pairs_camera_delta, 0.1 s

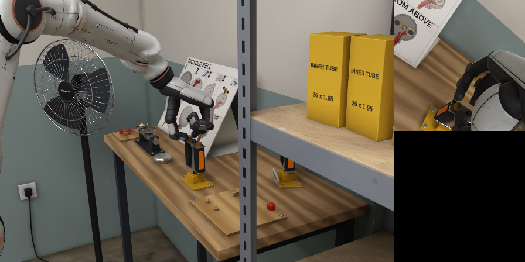R -16 25 1223, 4 95 30, 90 -16 40, 6, tips 18 46 155, 32 84 157, 9 64 105, -14 58 93, -30 57 83. Camera 506, -4 -95 -30

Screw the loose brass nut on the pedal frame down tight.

position x=+0 y=+0 z=+0 grip=-6 thumb thumb_x=-7 thumb_y=+7 thumb_z=+0 index index_x=+8 index_y=-5 index_z=+0 middle middle_x=+0 middle_y=+0 middle_z=+0 ring ring_x=+0 ring_y=+0 ring_z=+0 little little_x=+0 little_y=+0 little_z=+0
